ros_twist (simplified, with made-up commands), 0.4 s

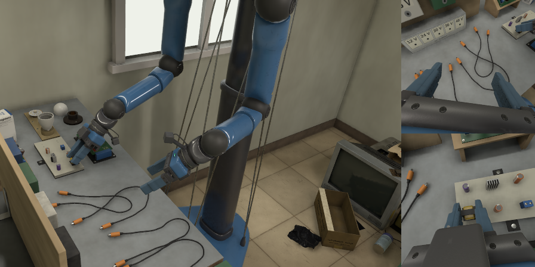R 540 -164 46, 70 -6 -71, -9 -100 0, 27. L 481 198 170, 59 -50 -64, -72 -68 -13, 94. Base. Camera 1019 887 901, -61 -58 -54, -73 67 11

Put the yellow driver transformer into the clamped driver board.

right_twist: {linear: {x: 0.000, y: 0.000, z: 0.046}, angular: {x: 0.00, y: 0.00, z: 0.00}}
right_gripper: {position: 0.023}
left_twist: {linear: {x: 0.000, y: 0.000, z: 0.000}, angular: {x: 0.00, y: 0.00, z: 0.00}}
left_gripper: {position: 0.094}
cmd_vel: {linear: {x: 0.000, y: 0.000}, angular: {z: 0.000}}
